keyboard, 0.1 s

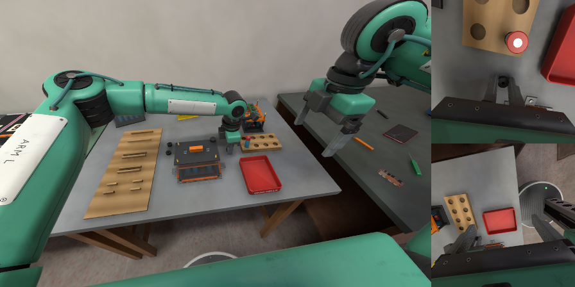R 246 241 275, 0 100 0, 14 0 -99, 110. L 56 442 410, 0 100 0, 14 0 -99, 20. Base. Head -8 45. Camera 456, 0 71 71, 100 0 0

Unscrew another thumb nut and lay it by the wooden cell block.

L> z14
